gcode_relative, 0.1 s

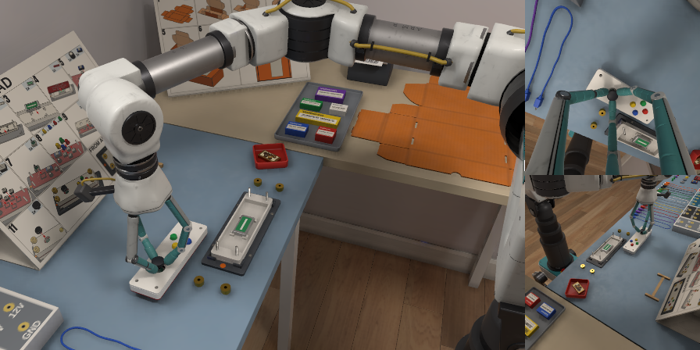R 578 128 846, 0 -3 -100, 9 -100 3, 17, tips 0 -15 198, 13 8 199, -13 7 198. Base. Camera 197 564 1470, 31 -72 -62, -92 -40 1

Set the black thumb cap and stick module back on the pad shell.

G91 G1 X0.0 Y0.3 Z0.4 A0.0 B0.0 C0.0 S1.8
M100 (thumb) 0.0 2.2 -0.6
M100 (index) -1.8 -2.4 -1.4
M100 (middle) 2.7 -1.2 -0.9
